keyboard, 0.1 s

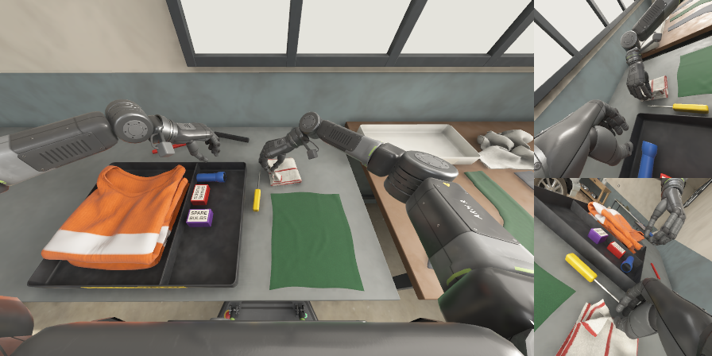R 12 527 443, -17 98 -2, -98 -17 -10, 6, tips 15 36 124, 21 57 125, 4 57 125, -13 57 121, -28 60 109. L -180 406 394, 10 99 9, -74 14 -66, 20, tips 15 -30 124, 21 -65 125, 4 -65 125, -13 -65 122, -27 -67 109. Base. Head 0 50. Camera 560, 0 80 60, 100 0 0

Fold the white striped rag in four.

R> d2 r5 x2 thumb 0 -4 2 index 0 1 0 ring 0 2 0 little 0 1 0
